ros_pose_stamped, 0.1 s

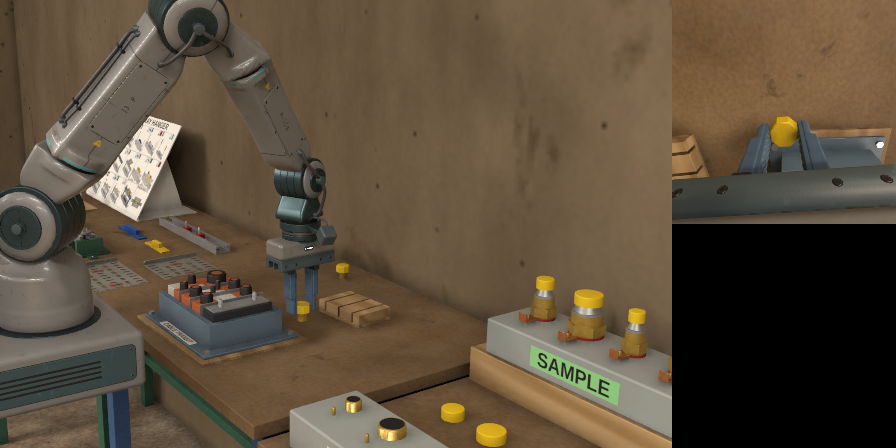R 473 -78 92, 0 -1 -100, -100 -7 0, 28. Base. Camera -293 -1347 629, 53 81 -26, 84 -55 1
pose: {position: {x: 0.4729, y: -0.0780, z: 0.0917}, orientation: {x: 0.730, y: -0.683, z: 0.004, w: 0.001}}
gripper: {position: 0.0281}
base: {forward: 0.0000, left: 0.0000, turn_left: 0.000}

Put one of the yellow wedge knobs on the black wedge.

pose: {position: {x: 0.4376, y: -0.0421, z: 0.1101}, orientation: {x: 0.724, y: -0.690, z: 0.004, w: 0.001}}
gripper: {position: 0.0005}
